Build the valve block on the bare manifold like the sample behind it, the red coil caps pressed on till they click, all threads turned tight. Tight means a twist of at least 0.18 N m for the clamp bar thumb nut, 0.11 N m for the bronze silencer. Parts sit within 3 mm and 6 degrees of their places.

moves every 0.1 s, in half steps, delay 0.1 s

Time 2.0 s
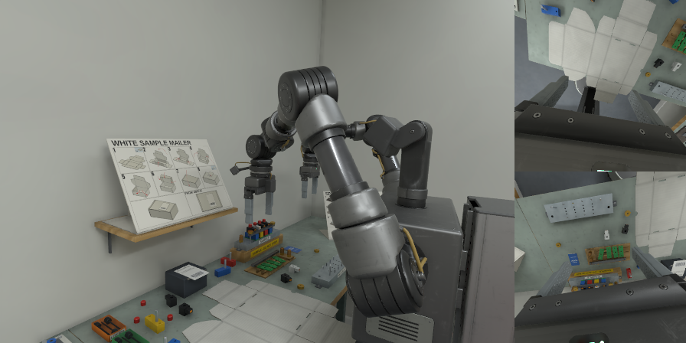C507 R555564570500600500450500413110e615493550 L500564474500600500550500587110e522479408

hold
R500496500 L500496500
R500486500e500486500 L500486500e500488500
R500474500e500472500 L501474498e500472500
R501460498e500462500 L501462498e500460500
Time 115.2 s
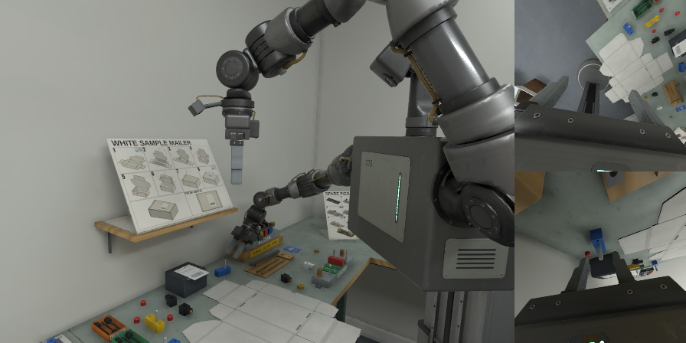C507 R471635566451574455568500427042e554554568 L486524407500600500492500600110e542438365

hold
hold
R500500500
hold
R497504497
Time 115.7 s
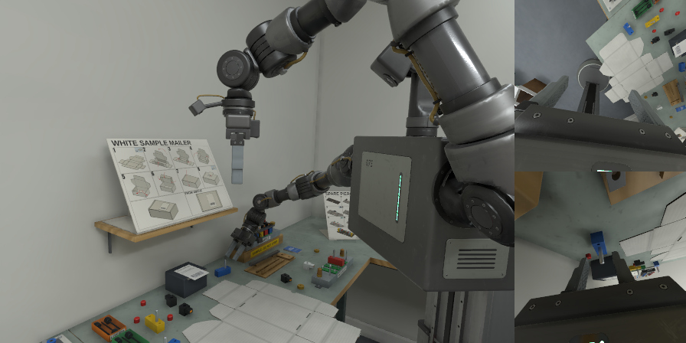C507 R471636566451574455568501427042e554554568 L487524407500600500492500600110e542438365

R491516492498500499500
R481532483
R470544474
R468548469
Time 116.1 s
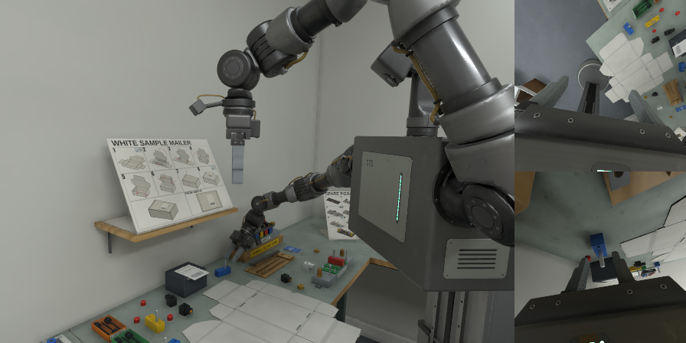C507 R468640564451574454568500427042e548559564 L487524407500600500492500600110e542438365

R474540475
R483526484
R492510492
R499502497500500500477
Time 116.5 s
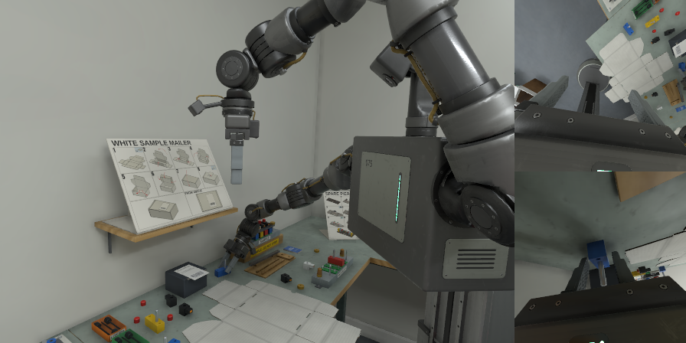C507 R463648559451574454568500427042e542563560 L487524407500600500492500600110e542438365

hold
hold
hold
hold
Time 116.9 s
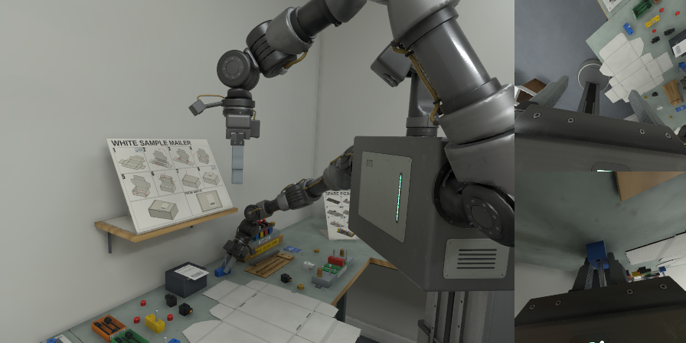C507 R463648559451574454568500427025e542563560 L487524407500600500492500600110e542438365

hold
R504494502
R508478506
R518460510503498499500
R530442506507490499500
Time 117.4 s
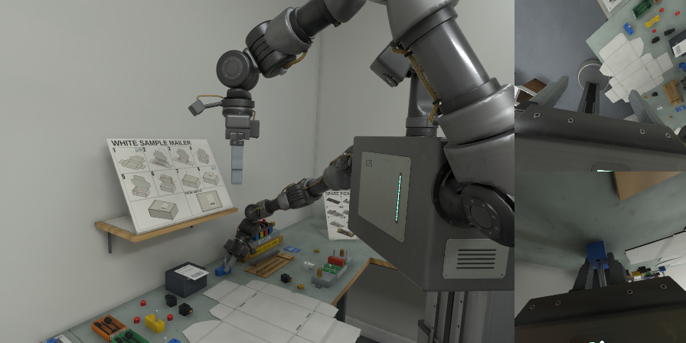C507 R464645560451574454568500427025e546560563 L486524407500600500492500600110e542438365

R552434501512478498500
R585436500518464495500
R614450499521452492500
R630466497521444492500
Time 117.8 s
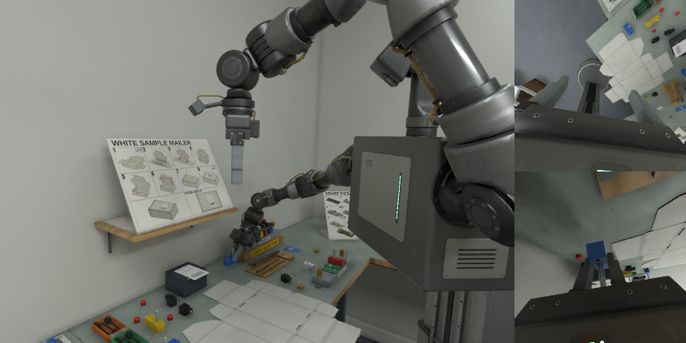C507 R478633561462581455580505441025e558545572 L487524407500600500492500600110e542438365

R636480498517440490500
R639488497516436489500
R640492500511434490500
R642496500507434490500
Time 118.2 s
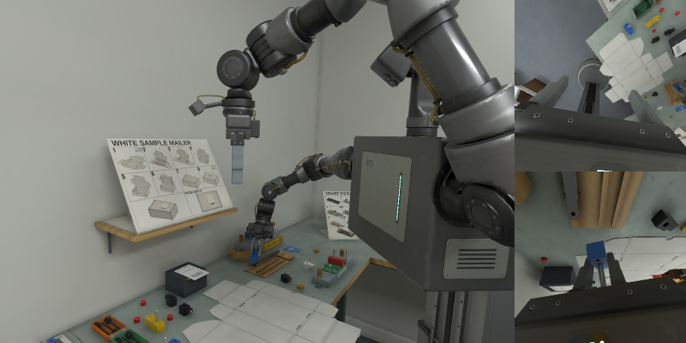C507 R505629560487588455598504481025e563527576 L487524407500600500492500600110e542438365

R642498500502436490500
R642500500498434488500
R640498500494434489500
R637498501488436488500
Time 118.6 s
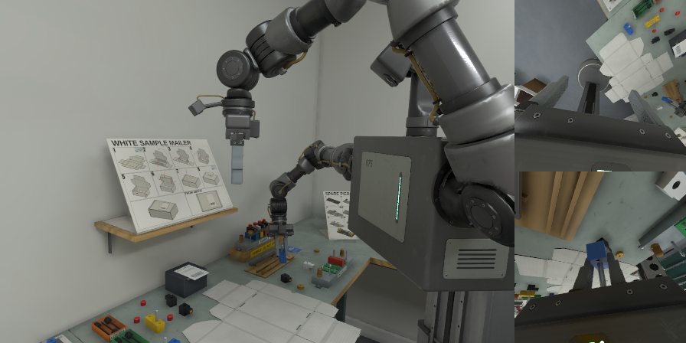C507 R534629560515589456596497528025e564518576 L487524407500600500492500600110e542438365

R639496501484438487500
R640498500480440487500
R629500499480444487500
R611512500479452489500
